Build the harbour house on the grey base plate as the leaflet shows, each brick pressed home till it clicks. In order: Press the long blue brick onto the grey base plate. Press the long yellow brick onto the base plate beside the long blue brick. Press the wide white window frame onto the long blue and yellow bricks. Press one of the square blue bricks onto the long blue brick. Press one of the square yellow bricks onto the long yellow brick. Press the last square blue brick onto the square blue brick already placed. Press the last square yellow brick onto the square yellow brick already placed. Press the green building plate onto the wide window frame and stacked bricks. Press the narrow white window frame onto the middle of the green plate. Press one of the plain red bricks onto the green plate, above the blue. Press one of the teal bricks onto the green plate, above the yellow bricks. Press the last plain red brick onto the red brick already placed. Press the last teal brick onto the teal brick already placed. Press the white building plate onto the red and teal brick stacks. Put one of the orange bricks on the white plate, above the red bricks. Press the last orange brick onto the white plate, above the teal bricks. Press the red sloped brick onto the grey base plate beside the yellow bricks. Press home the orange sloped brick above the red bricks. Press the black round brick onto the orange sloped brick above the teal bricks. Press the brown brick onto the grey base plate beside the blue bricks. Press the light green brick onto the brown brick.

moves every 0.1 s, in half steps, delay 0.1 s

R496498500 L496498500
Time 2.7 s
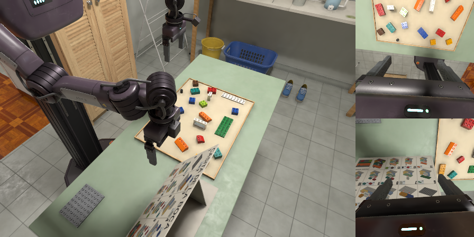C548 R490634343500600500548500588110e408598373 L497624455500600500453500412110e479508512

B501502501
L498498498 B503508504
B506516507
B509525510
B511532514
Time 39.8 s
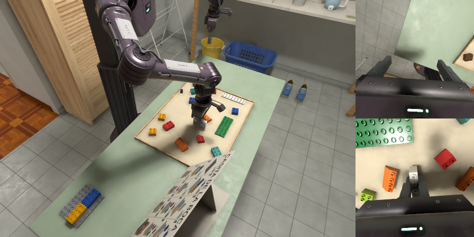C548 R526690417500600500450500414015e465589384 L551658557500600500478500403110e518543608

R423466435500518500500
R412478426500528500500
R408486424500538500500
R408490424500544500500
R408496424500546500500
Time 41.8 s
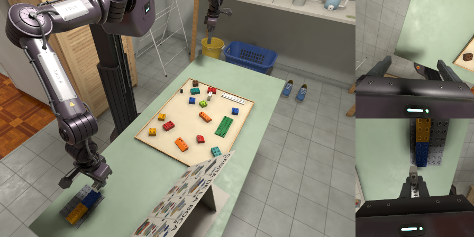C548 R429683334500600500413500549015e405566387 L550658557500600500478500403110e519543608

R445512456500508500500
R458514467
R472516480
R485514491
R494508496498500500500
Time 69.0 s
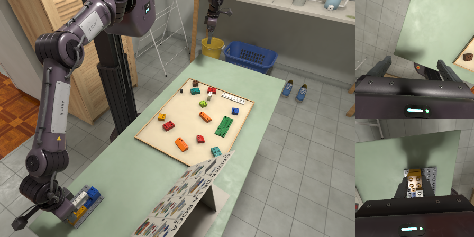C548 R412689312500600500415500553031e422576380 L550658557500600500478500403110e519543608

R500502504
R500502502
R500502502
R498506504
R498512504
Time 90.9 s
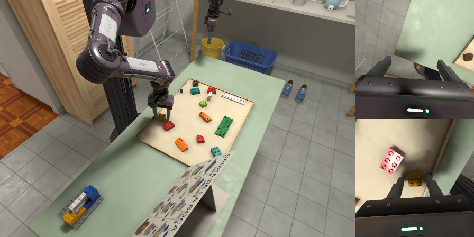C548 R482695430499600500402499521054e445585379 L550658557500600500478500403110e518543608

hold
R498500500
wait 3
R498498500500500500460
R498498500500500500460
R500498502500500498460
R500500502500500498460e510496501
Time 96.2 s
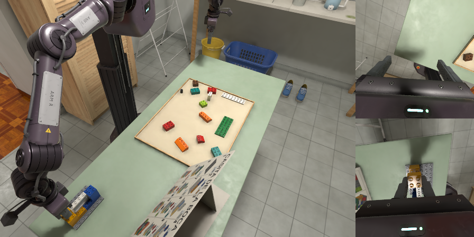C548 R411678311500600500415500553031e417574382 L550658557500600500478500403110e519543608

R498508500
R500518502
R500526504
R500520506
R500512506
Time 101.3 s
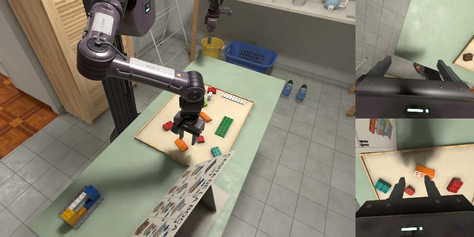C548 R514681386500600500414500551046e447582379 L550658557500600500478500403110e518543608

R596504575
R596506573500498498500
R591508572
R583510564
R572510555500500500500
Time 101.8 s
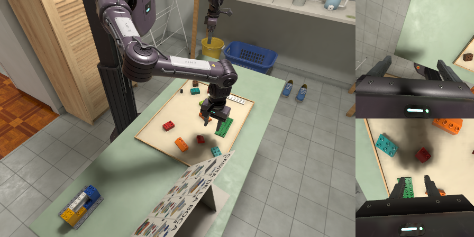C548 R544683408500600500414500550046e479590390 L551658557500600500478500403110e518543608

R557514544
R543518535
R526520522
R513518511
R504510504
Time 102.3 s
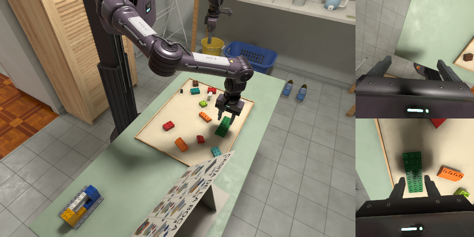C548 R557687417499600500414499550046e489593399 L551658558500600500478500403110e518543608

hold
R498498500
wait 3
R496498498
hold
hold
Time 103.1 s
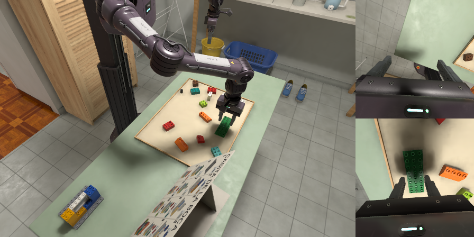C548 R557689417500600500414500550046e490594400 L550658557500600500478500403110e518543608

hold
R498506500
R496514502500498500500
R496518502
R496518500
R498514500
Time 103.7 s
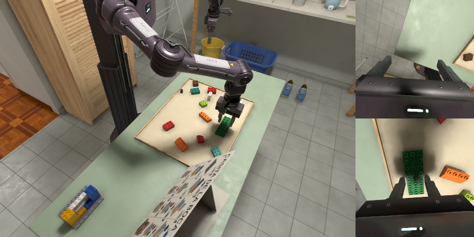C548 R557692418500600500413500549046e491595401 L550658557500600500478500403110e518543608

R498510500
R498508500
R496508500
R496508500
hold
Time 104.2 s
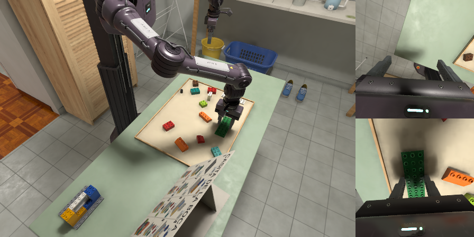C548 R557695418500600500413500550046e491597402 L550658557500600500478500403110e518543608

R498500500
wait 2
R498498500500500500460
R498498500500500500460
R498500500500500500460
hold
R496498500500500500460
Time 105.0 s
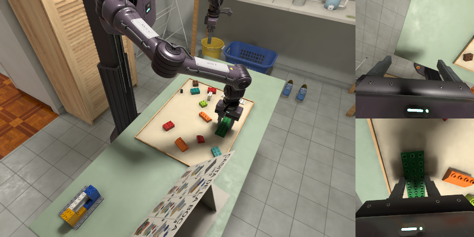C548 R557696418500600500413500550044e491597403 L550658557500600500478500403110e518543608

R496500500500500500490
R498500500500500500490
R498500500500500500490
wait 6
R490480497e497486492
R479460487e486476477
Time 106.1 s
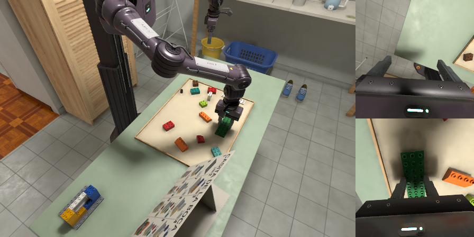C548 R557696418500600500413500550041e491597403 L550658558500600500478500403110e518543608

R456454469
R426460453
R409470438
R399478431
R397482431500502500500
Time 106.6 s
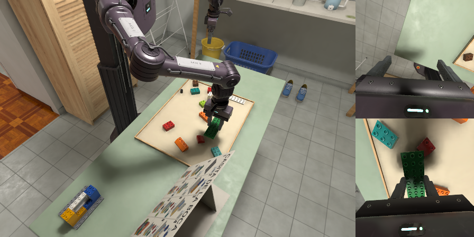C548 R537685404500600500413500550041e470589386 L550658557500600500478500403110e518543608

R397484431
R397488431
R395490431
R397488433500502500500
R397488431
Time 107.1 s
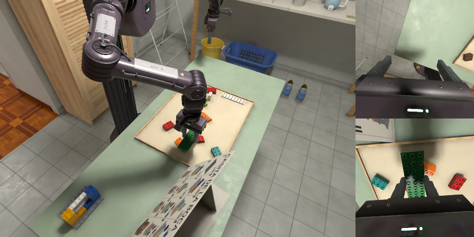C548 R511682386500600500414500551041e447583379 L550658557500600500478500403110e518543608

R397488431
R397490433
R397488433500502500500
R397488431
R397488431e435472521
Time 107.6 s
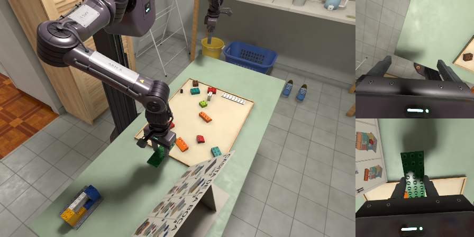C548 R482679367500600500414500552041e422572380 L550658557500600500478500403110e518543608

R397488431500502500500e443478522
R397488431e457480519
R397488433e463478519
R397488433e473480516
R395488431498502502500e483486511
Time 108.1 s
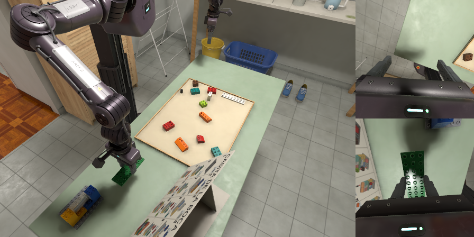C548 R453676347500600500415500553041e407564386 L550658557500600500478500403110e519543607

R399490433e490490507
R401494435e498494502
R409496440e504502498
R420500450
R435504459
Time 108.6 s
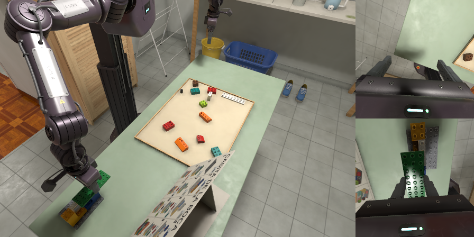C548 R424675328500600500415500553041e405562388 L550658557500600500478500403110e518543608

R450510468
R466514480
R481516489
R490508497
hold
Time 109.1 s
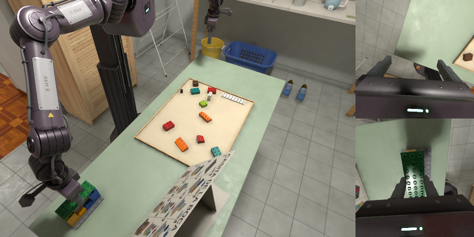C548 R416679322499600500415499553041e408565386 L550658557500600500478500403110e518543608

hold
hold
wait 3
R500498504
hold
hold
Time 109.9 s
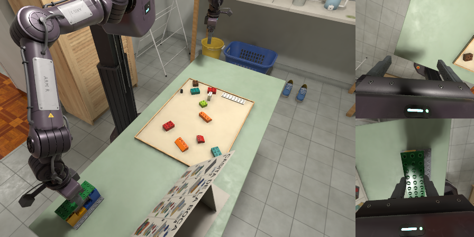C548 R416679322499600500415500553041e408565386 L550658557500600500478500403110e518543608

R498498502500500498500
hold
R498500502
R500504502
R500506502
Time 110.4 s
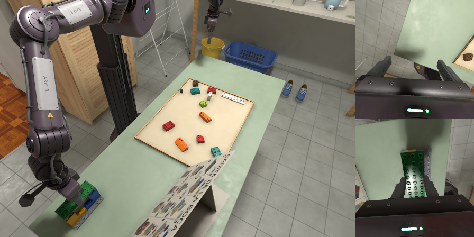C548 R416679323500600500415500553041e408565386 L550658557500600500478500403110e518543608

R498506504
R498504504
R498502502
R498506502
R500512502
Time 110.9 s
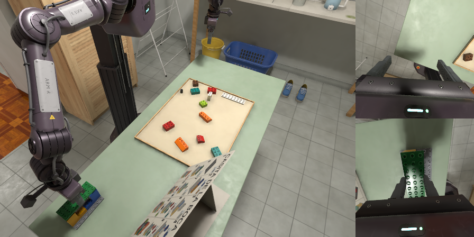C548 R416681323500600500415500553041e409566385 L550658557500600500478500403110e518543608

R500520502
R500532502
R500534500
R500532500502500502500
R500522502
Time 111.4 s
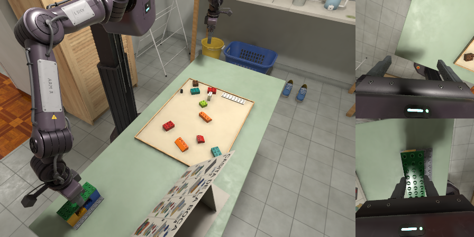C548 R416682323501600499416501554041e410567385 L551659558500600500478500403110e519543607

R500510502
R500504502
R500502502
hold
hold
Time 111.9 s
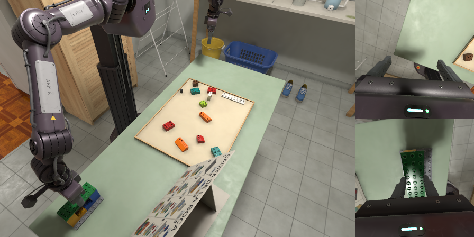C548 R416682323500600499416501554041e409566385 L550658557500600500478500403110e519543607

R498498502500500500500
hold
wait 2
R498498504500500500513
hold
hold
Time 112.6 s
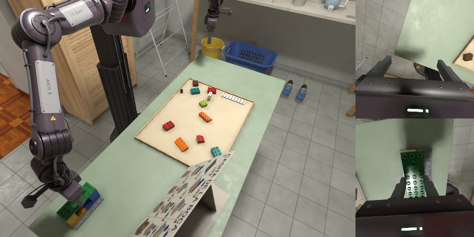C548 R416682323500600499416501554041e409566385 L550658557500600500478500403110e518543608

hold
hold
hold
R500498502
R505488508
R511474517502500500500
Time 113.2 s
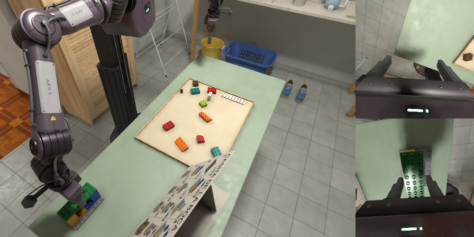C548 R417682323500600499416500554054e409566385 L550658557500600500478500403110e518543608

R527472536
R549478561
R564484580
R575490589500498500500
R579494591500496500500e481496513
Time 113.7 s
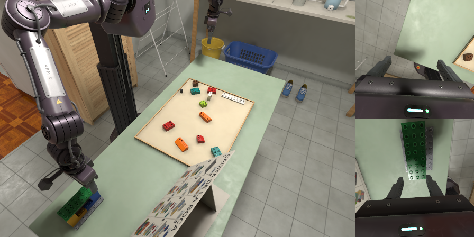C548 R429676337500600500416500554054e401559391 L550658557500600500478500403110e518543608

R579498593e488504507
R579498593500496500500e498506500
R579500593e508508493
R579500593502496500500e515514487
R579500593
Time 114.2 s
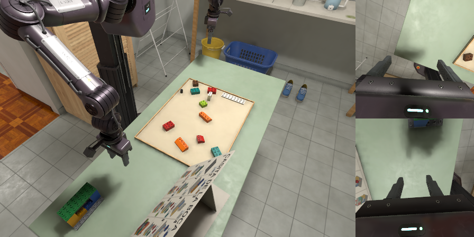C548 R452676363499600499414500551054e401561391 L550658557500600500478500403110e518543608

R579500593500496500500
R579500593500496500500
R577500593500496498500
R577500593502496498500
R577498593502496500500
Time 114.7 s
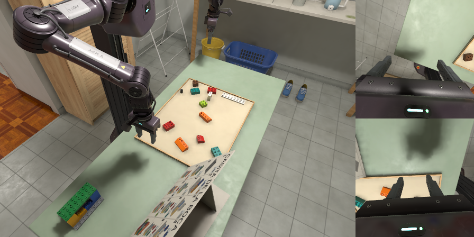C548 R472676385500600499412500548054e410566385 L550658557500600500478500403110e518543607

R579498593500496500500
R579500593500496500500
R579500591500496500500
R577500591500496500500e618546497
R577500593500496500500e623540507
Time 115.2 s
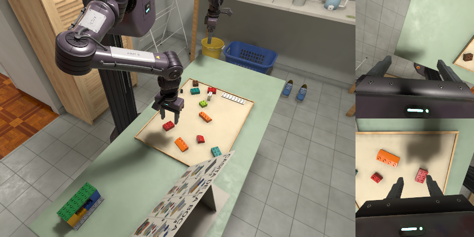C548 R495676411500600500410500544054e435579378 L550658557500600500478500403110e518543608

R579498593500496500500e628536521
R577500593500496500500e629518531
R577500595e634496544
R577500593500496500500e632476557
R577500591e621476567
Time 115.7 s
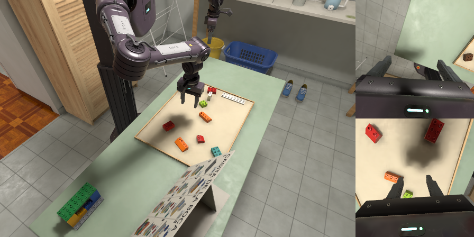C548 R519677439500600500409500541054e478583388 L551658557500600500478500403110e518543608

R576502587e602496573
R568506581500498498500e581510572
R559508572e565510567
R548512559502498498500
R538516547
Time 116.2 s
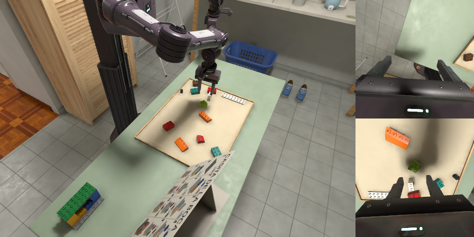C548 R538678459500600499408500539054e497583404 L551658558500600500478500403110e518543608

R526516532
R513518517
R504514506500500500500
hold
hold
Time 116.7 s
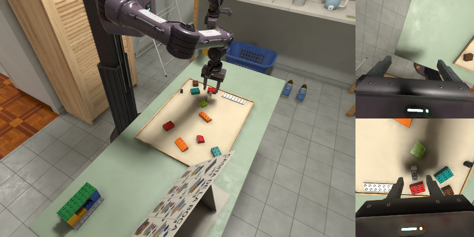C548 R545683467500600500408500539054e503587413 L551658558500600500478500403110e518543608

hold
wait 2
R498498496
hold
hold
R496512498500500500484
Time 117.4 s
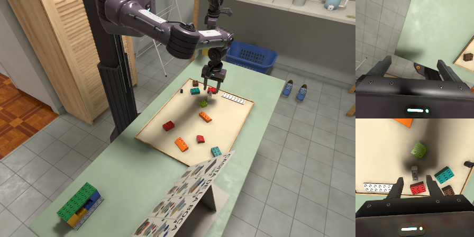C548 R545683467500600500408500539054e503586412 L551658558500600500478500403110e518543608

R496524498
R496532498
R496536496
R496536498
R498530498
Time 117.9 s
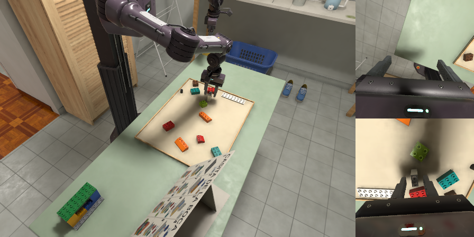C548 R544692467499600500408500539038e503591414 L551658558500600500478500403110e518543608

R498520498
R498514498
hold
R498502500
hold
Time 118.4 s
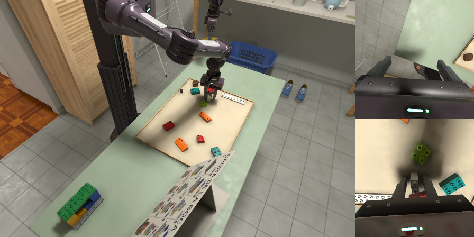C548 R544696467500600500408500539038e503593415 L551658558500600500478500403110e518543608

hold
hold
R498498498500498500462
hold
hold
hold
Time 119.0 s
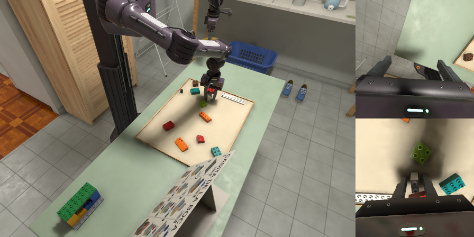C548 R544696466500600500407500538034e503593415 L551658558500600500478500403110e518543608

hold
hold
hold
hold
R496488496
R492468495
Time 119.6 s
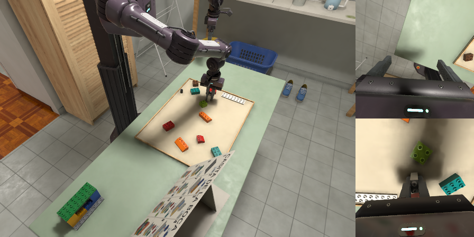C548 R544695466499600500407500538015e503593415 L551658558500600500478500403110e518543608

R478452480
R458450453500502500500e470466444
R439456430
R424466417
R419476410500502500500
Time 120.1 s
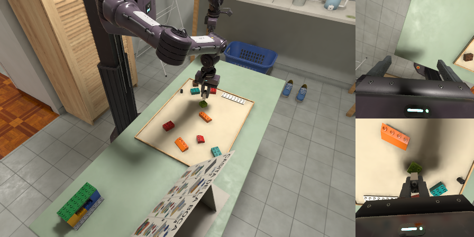C548 R534684455500600500408500539015e495586403 L551658558500600500478500403110e518543608

R419482408500504500500
R417488408
R417492410500504500500e394476446
R417492410
R419490408500504502500
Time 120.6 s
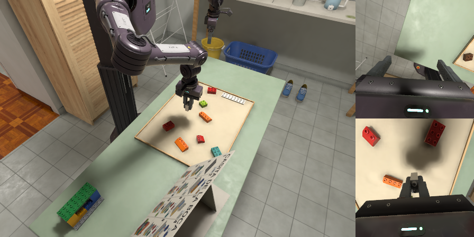C548 R509679427501600500409501542015e460579380 L550658557500600500478500403110e518543608

R417492408500504502500
R417492408500504500500
R417492408498504500500
R417492410498504500500
R417492410500506500500
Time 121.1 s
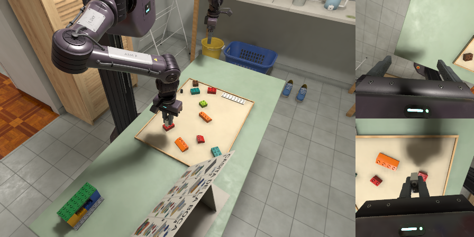C548 R488678404500600500410500545015e430576379 L550658557500600500478500403110e518543608

R419492410
R419490410500504500500e412490534
R417490410e428494535
R419492410498504500500e440490534
R419492410498504500500e454490529
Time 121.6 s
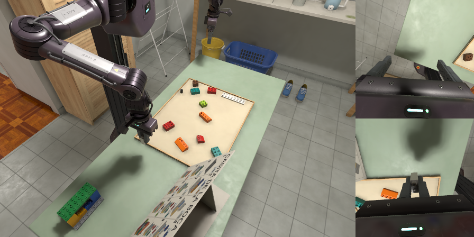C548 R464675376500600500413500549015e399571390 L550658557500600500478500403110e518543608

R417490410500504500500e466490525
R419490410500504500500e477492518
R419492410498504500500e487492511
R419490412498504500500e496494504
R417492412e508494495
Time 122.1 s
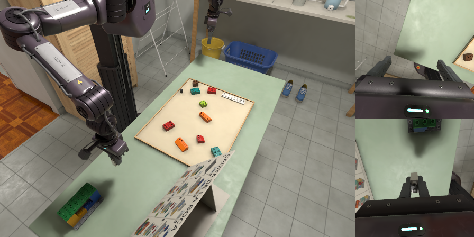C548 R441673350500600500415500552015e393569395 L550658557500600500478500403110e518544608

R419494412498502500500e515498489
R426496417498502500500e523498482
R433500429e527504480
R444506440
R456510451
